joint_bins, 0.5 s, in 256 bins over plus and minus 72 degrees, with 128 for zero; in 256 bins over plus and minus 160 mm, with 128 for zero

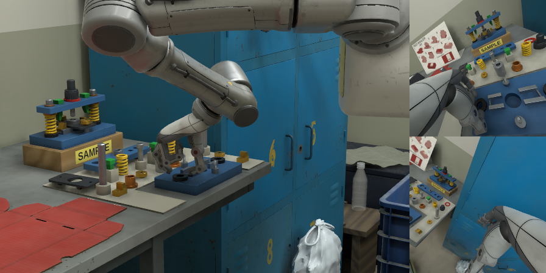R joints -30 74 70 131 -89 103 -141, 288 -455 312, -11 12 -99, 94 -31 -14, 104, tips 9 -10 133, 25 112 135, 7 113 135, -11 113 131. L joints 87 28 -116 132 26 -84 142, 461 -27 32, 2 -9 -100, -100 0 -2, 21, tips 15 -25 122, 17 -75 124, 7 -48 68, -11 -46 61. Torso joints 705. Camera 89 1317 466, 22 -94 -25, -97 -23 -1

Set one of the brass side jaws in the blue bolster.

128 128 128 128 128 128 128 255 128 128 128 128 128 128 128 128 128 128 128 128 129 129 129 129 130 127 127 63 128 129 128 128 127 128 128 129 136 128 129 135 128
